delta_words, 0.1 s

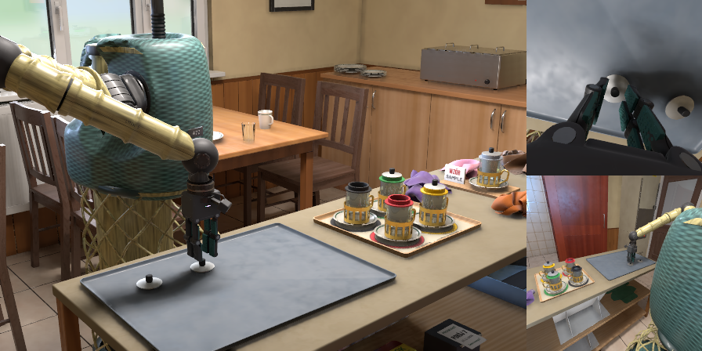R -151 612 1435, -1 100 0, -78 -1 -62, 30. Base. Camera 669, 0 29 96, 100 1 0

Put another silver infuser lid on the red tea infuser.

R right 1 down 12 tipaway 0 B500500500
